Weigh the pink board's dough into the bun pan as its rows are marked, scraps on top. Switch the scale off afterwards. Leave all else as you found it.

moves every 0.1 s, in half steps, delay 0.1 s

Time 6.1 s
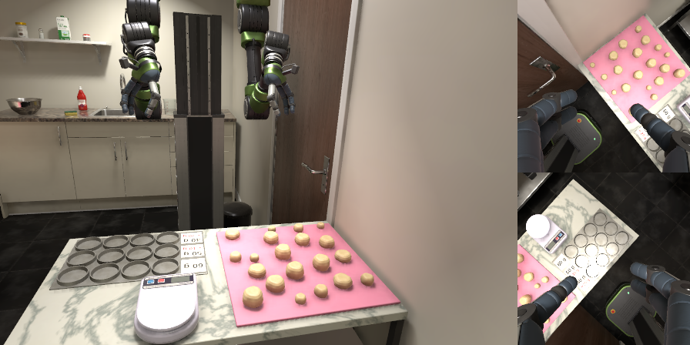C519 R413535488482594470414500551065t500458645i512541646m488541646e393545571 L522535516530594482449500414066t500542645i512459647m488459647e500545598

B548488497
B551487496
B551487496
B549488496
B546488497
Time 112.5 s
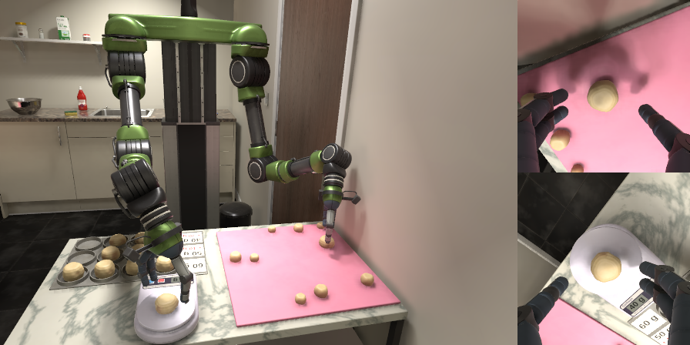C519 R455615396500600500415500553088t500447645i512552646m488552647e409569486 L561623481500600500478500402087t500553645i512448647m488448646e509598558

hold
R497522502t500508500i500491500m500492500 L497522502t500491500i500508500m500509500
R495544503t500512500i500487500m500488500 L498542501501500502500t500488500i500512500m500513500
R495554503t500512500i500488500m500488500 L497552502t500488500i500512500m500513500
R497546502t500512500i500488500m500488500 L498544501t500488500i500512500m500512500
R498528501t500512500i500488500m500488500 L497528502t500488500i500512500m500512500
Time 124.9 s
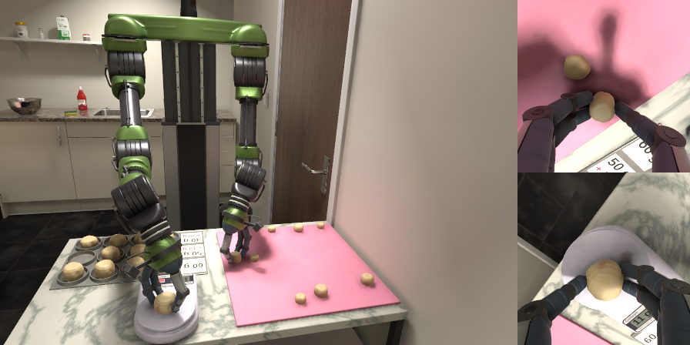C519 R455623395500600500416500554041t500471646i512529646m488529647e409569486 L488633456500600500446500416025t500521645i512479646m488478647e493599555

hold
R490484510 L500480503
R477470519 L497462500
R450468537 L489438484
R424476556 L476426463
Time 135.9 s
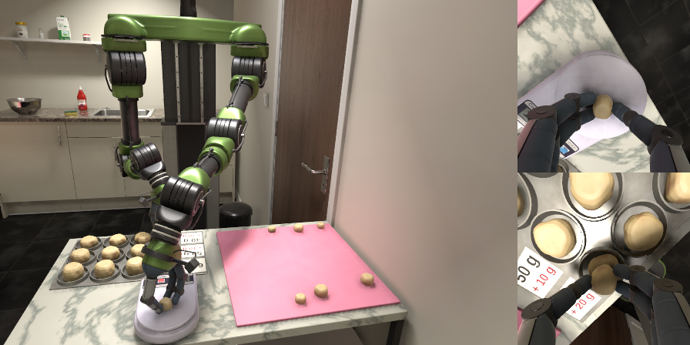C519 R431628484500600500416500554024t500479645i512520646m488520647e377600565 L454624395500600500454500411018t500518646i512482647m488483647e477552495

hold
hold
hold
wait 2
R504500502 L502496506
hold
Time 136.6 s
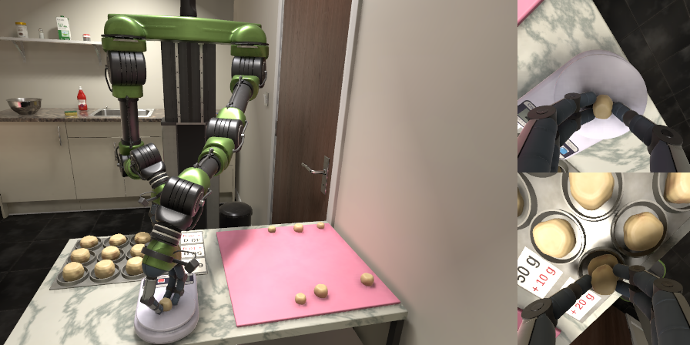C519 R431628484500600500416500554024t500479645i512520646m488520647e377600565 L454624395500600500454500411018t500518646i512482647m488483647e477552495

hold
hold
L502496503
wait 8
Rt500501500m500499500 Lt500499500m500500499
R501496502t500494501i500506501m500506501 L501496504t500506500i500493500m500493500
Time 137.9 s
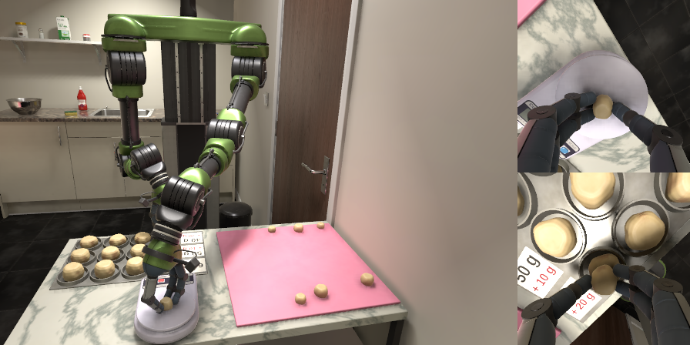C519 R431628484500600500416500554024t500479645i512520646m488520647e377600565 L454624395500600500454500411018t500518646i512482647m488483647e477553495

Rt500485501i500515501m500515501 L501494504t500517500i500483500m500483500
R501490502t500481500i500520500m500519500 L502490503t500521500i500479500m500478500
R500470500m500516499 L505478504t500517500i500483500
R503448490 L515464507
R511432463 L542464515
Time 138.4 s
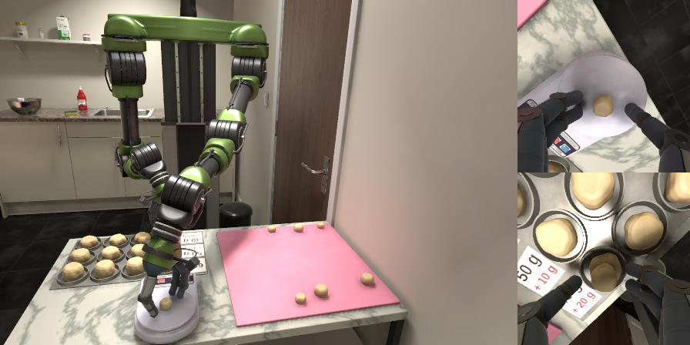C519 R431626484500600500416500554058t500462646i512537647m488537647e377601564 L455623395500600500454500411056t500537646i512464647m488464647e478554496

R522432431 L572474523500502500500
R532446402t500499500 L597486527500504500500
R536462384 L608494529
R537478379 L614496530500504500500
R536486377 L613498533500504500500
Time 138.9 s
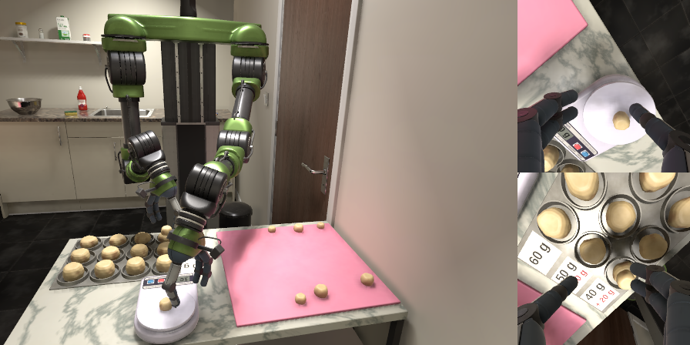C519 R435615469500600500416500554065t500459646i512540647m488541647e387601546 L469618399500600500453500412063t500541646i512460647m488460647e485563501

R535492375 L613498533500506500500
R535496375 L612498534
R536498374 L612498531500506500500
R536498374 L612498531
R538498376 L612498531502504499500
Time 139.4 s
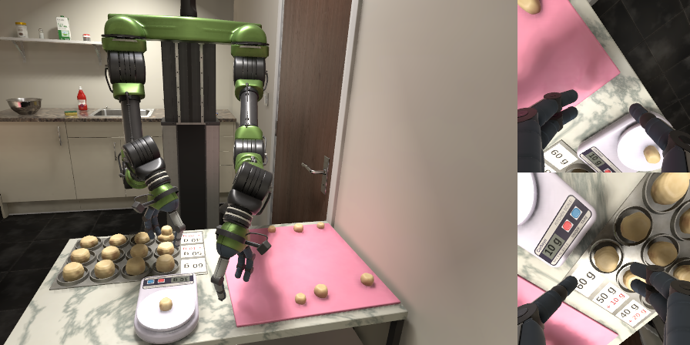C519 R442613442500600501416499554065t500458646i512540647m488541647e397596522 L493618405500600500450499414064t500541646i512460647m488460647e496571507

R538498376497498500500 L611500532502504499500
R538498376 L612500531502504499500
R535496375 L609500531500504500500
R534498381 L606506529
R531500391 L594514527
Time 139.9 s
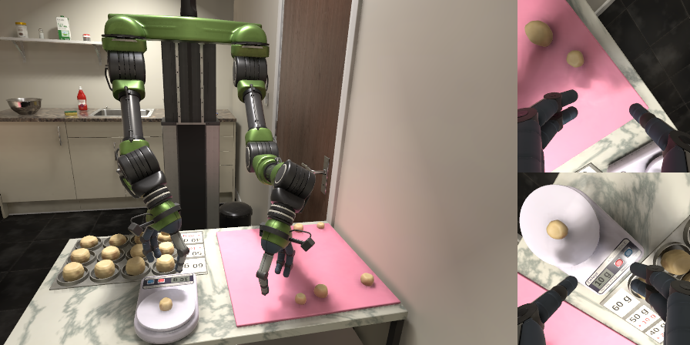C519 R450613415500600501415499553065t500458646i512540647m488541647e405584501 L516618410500600500447500415064t500541646i512460647m488460647e507572510

R524504410 L572524523
R519508430 L549528517
R511508460 L524522510
R505504482
hold
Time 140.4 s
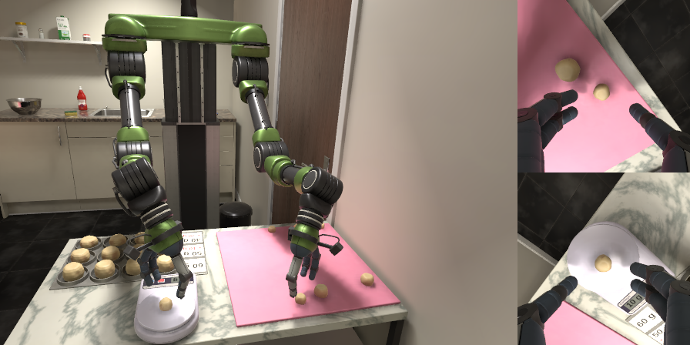C519 R455614396500600501415499553065t500458646i512540647m488541647e409570486 L531623414500600500447500415064t500541646i512460647m488460647e513572512

hold
hold
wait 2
L498498501
R497498502 L496498501
hold
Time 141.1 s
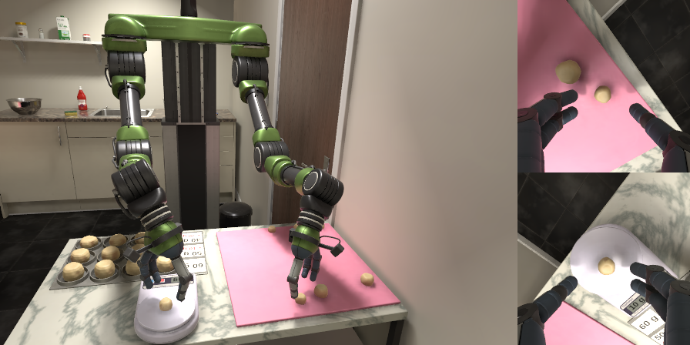C519 R455615395500600500415500553065t500458646i512540647m488541647e409569486 L532623414500600500447500415064t500541646i512460647m488460647e513572512

hold
hold
hold
R497522502t500508500i500492500m500492500 L501522502t500492500i500508500m500508500
R495546503t500512500i500488500m500488500 L500546500t500488500i500512500m500512500
R495556503t500512500i500488500m500488500 L501556502t500488500i500512500m500512500
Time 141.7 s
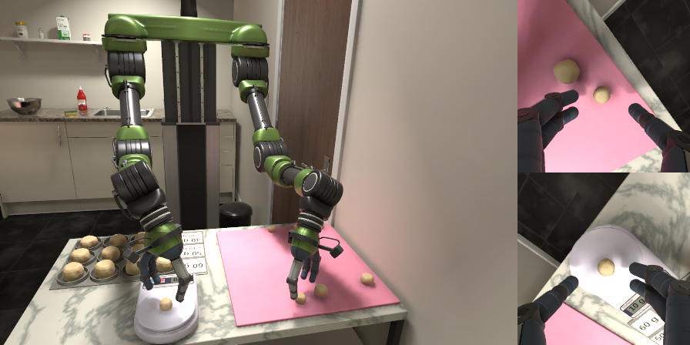C519 R455616396500600500415500553059t500462646i512537647m488538647e409569486 L531625414500600500447500415057t500538646i512463647m488463647e513572511

R497548502t500512500i500488500m500488500 L498548501t500487500i500512500m500512500
R498528501t500512500i500488500m500488500 L500530503t500487500i500512500m500512500
Rt500513500i500488500m500488500 Lt500487500i500512500m500512500
Rt500503500i500499500m500498500 L498502504t500498499i500502499m500502499
Rt500502499i500498499m500499499 Lt500498499i500502499m500502499
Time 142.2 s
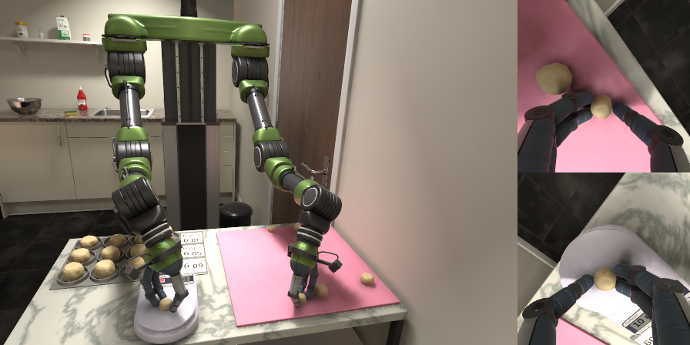C519 R455624395500600500415500553022t500480646i512520647m488520647e409570486 L532633414500600500447500415021t500519646i512481647m488481647e514572511

Rt500502499i500498499m500498499 Lt500498500i500501500m500501500
Rm500497500 Lt500496500m500503500
Li500502500
R498498501
hold
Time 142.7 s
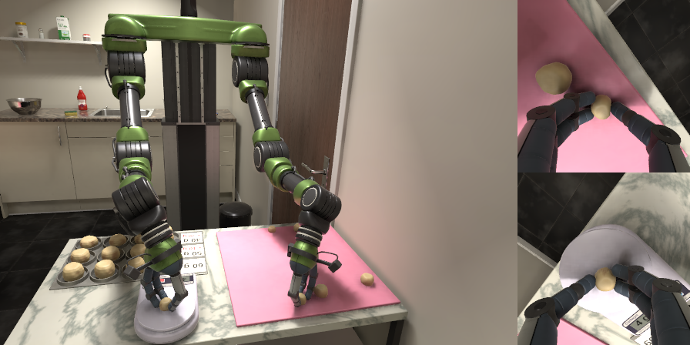C519 R455624395500600500415500553019t500482645i512518646m488519647e409570486 L531633414500600500447500415018t500517646i512481647m488481647e513572511

hold
R495480511 L498472501
R493464522 L493448500
R486460546 L463426492
R478466574500502500500 L428422484
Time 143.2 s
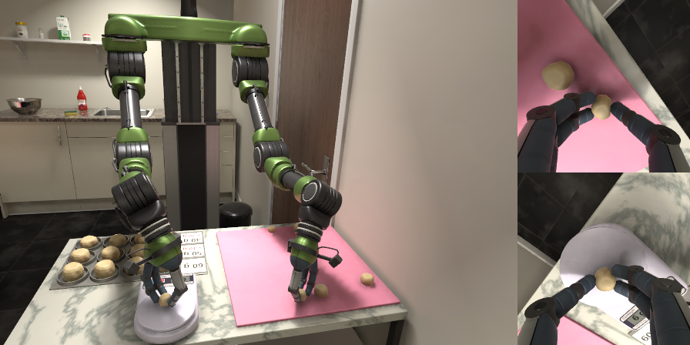C519 R454621397500600500415500553019t500482645i512518646m488519647e409571487 L531629413500600500447500415018t500517646i512482646m488481647e513572511

R471480598 L393436477500498500500
R466488612 L373456472500496500500
R464496623 L363476469500494500500
R463498628 L362488467500494500500
R463498631 L362494467500494500500
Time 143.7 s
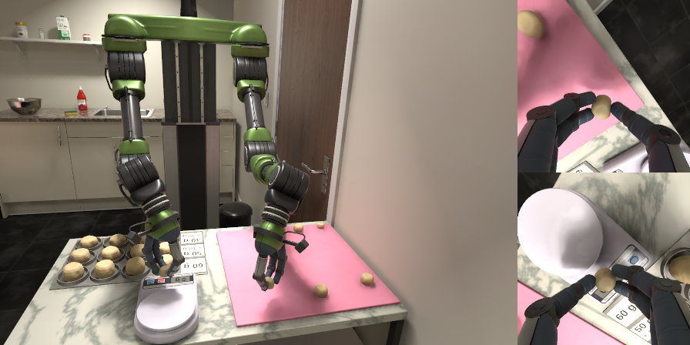C519 R448618418500600499416501554019t500482645i512518646m488519647e403586503 L508618408500600500449500414018t500517646i512482646m488482647e504572509

R463498631 L361496468500494500500
R463500631 L361498468500494500500
R463500631 L359498467498494501500
R463502631 L361498468
R465506627 L362498467497496500500
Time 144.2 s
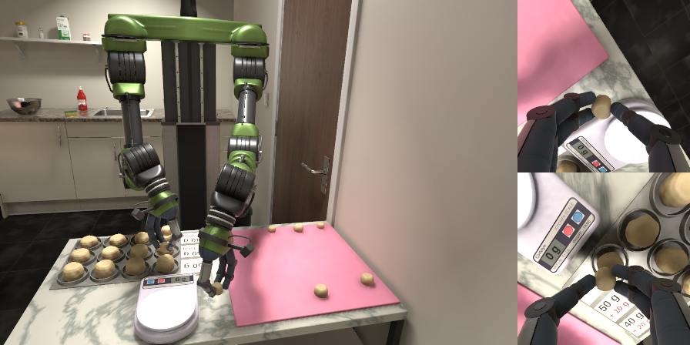C519 R441617445500600499416501554019t500482645i512518646m488519647e396597526 L478618401500600501452500412018t500517646i512482646m488482647e491567504

R469522609 L372506470
R476538585 L387514474
R487546551 L424526485
R496544525 L459534494
R501530509 L488528501
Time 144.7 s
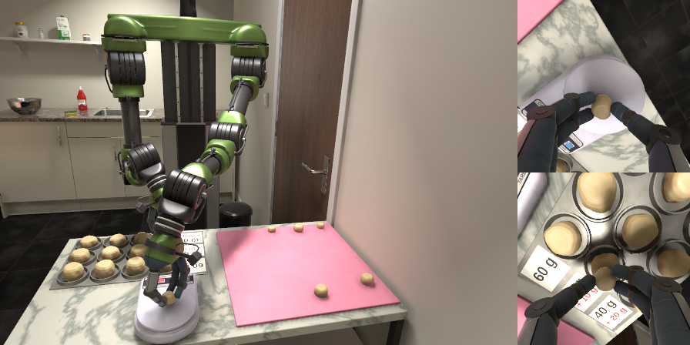C519 R436624464500600499416500554019t500482645i512518646m488519647e387601545 L455621396501600500454500411018t500517646i512482646m488482647e478555496

hold
R501504502
hold
hold
hold
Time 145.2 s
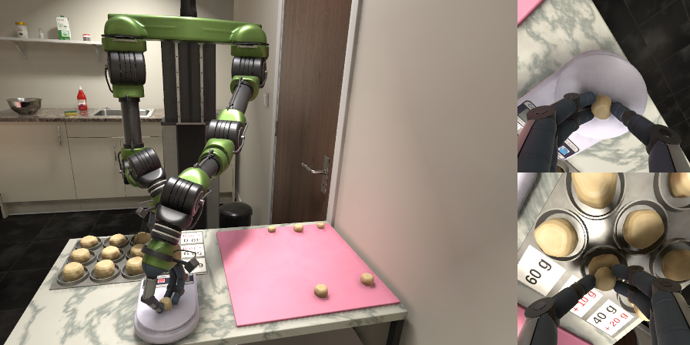C519 R436627464500600500416500554019t500482645i512518646m488519647e386601547 L454624395500600500454500411018t500517646i512482646m488482647e477553495

hold
L503498505
hold
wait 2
L502496503m500501500
R500496503t500495501i500505501m500505500 Lt500506501i500494501m500495501
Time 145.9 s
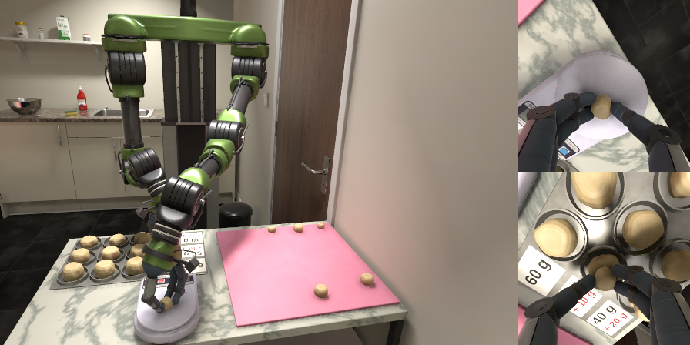C519 R436627464500600500416500554019t500482645i512518646m488519647e386601547 L454624395500600499454500411018t500517646i512482646m488482647e477554496

R501494502t500484501i500515501m500514500 L502494503t500519501i500483501m500483501
R501490502t500478500i500521500m500520500 L502490503t500526500i500476500m500476500
R501476502t500481500i500518500m500517500 L509476506t500522499i500479499m500479499
R503460498 L521462509i500487499
R508446477 L554464521
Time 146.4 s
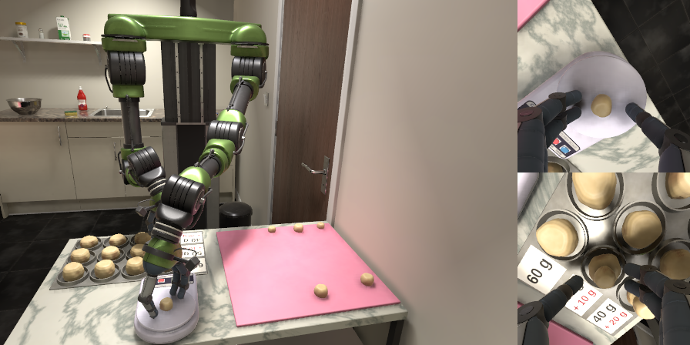C519 R436625464500600500416500554055t500463646i512536647m488535647e387601547 L455623395500600499454500411061t500540646i512462647m488461647e478554496

R516440452 L588474531500502500500
R523448428 L615488539t500501500
R528460412m500501500 L625494539501504502500
R530474403 L629496541503504500500
R530484401 L629498541502506499500
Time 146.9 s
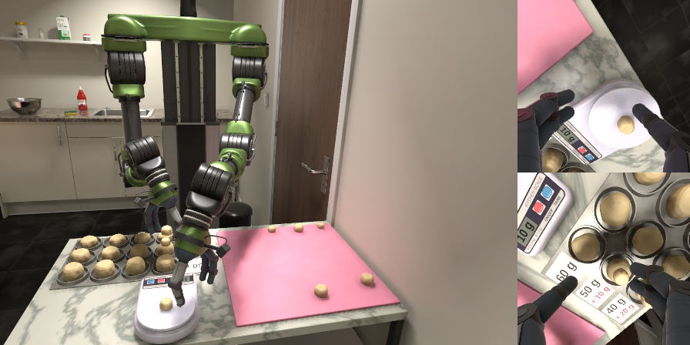C519 R439615454500600500416500554064t500459646i512540647m488540647e393599533 L472618400500600499453499412072t500545646i512456646m488456647e487566503

R529490399 L628498542
R529494399 L628498542500504500500
R529496399 L629498541500504500500
R529498399 L629498541500504500500
R529498399 L629498541502504499500
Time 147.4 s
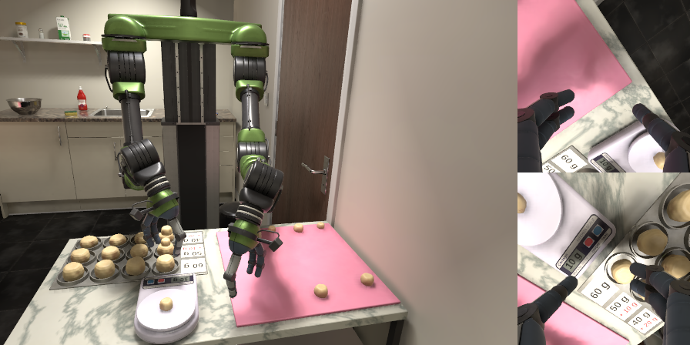C519 R445613432500600500416500554064t500458646i512540647m488540647e400592514 L499618408500600499450500414072t500545646i512456646m488456647e499573509

R529498399 L628498540502504499500
R529498402 L628498540500504500500
R528498404 L626500541500504500500
R527498410 L624506540
R525500417 L614512537
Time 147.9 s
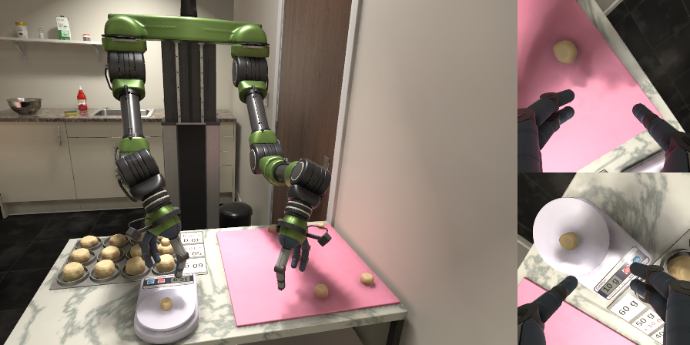C519 R451613410500600501416499554064t500458646i512540647m488540647e406581497 L527618416500600500447500415072t500545646i512456646m488456647e511575513

R519504433 L589524530
R513506449 L564530521
R507506471 L534524513
hold
hold
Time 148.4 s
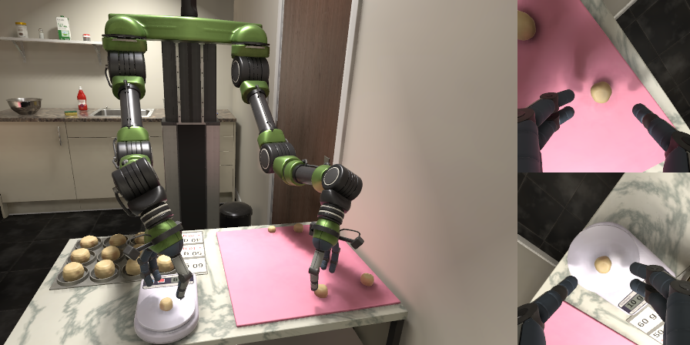C519 R455614396500600500416500554064t500458646i512540647m488540647e409570486 L545623421500600500447500415072t500545646i512456646m488456647e519574515

hold
hold
hold
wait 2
L496498501
hold
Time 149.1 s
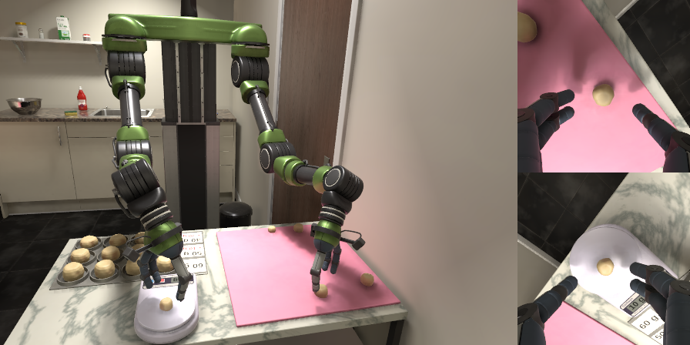C519 R455615396500600500416500554064t500458646i512540647m488540647e409570486 L546623421500600500447500415072t500545646i512456646m488456647e519574516

hold
hold
R498522501t500504500i500496500m500496500 L498522501t500496500i500504500m500504500
R498546501t500512500i500488500m500488500 L500544500t500488500i500512500m500512500
R498556501i500488500m500488500 L500554500i500512500m500512500
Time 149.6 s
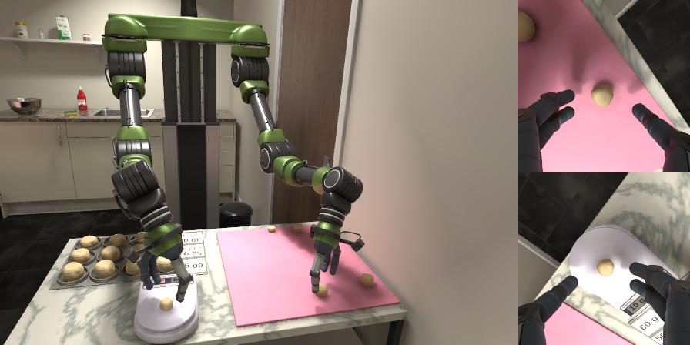C519 R455616396500600500416500554061t500460646i512539647m488539647e409570486 L545625421500600500447500415069t500543646i512458647m488457647e519574515

R498548501t500512500i500488500m500488500 L500546500t500488500i500512500m500512500
R498528501t500513500i500487500m500487500 L498528501t500488500i500512500m500512500
Rt500513500i500487500m500487500 Lt500487500i500512500m500512500
R497502502t500506500i500495500m500495500 Lt500488500i500512500m500512500
Rt500502499i500498499m500498499 Lt500498500i500501500m500501500
